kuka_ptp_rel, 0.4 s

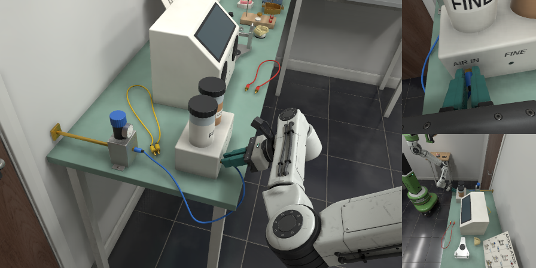R joints -32 52 97 101 5 -89 93, 870 -140 920, 79 24 -56, 29 -96 0, 13. Torso joints 547. Base. Camera 575 503 1644, 39 -64 -67, -83 -55 4

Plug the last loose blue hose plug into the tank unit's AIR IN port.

PTP_REL {A1 -0.03, A2 -0.03, A3 0.05, A4 -0.04, A5 0.03, A6 0.05, A7 -0.03}
GRIP(24.8)
